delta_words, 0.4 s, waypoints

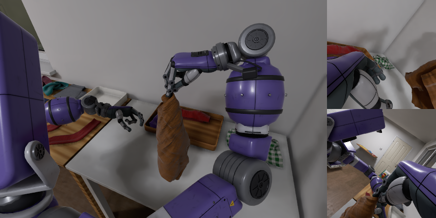R 12 245 395, -46 88 7, -87 -47 15, 0, tips 13 49 124, 25 49 125, 3 46 125, -10 44 55. L -137 493 528, 59 35 -73, -78 0 -63, 43, tips 15 -18 124, 24 -76 125, 6 -76 125, -10 -40 66. Base. Camera 1468, -2 61 79, 100 3 0

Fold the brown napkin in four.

R right 0 open 1t503514494i495490496m502493496r500500500 L right 22 up 24 tipaway 2 cw 10 tipleft 2 close 7t500494499i500503500m500505500r500500500
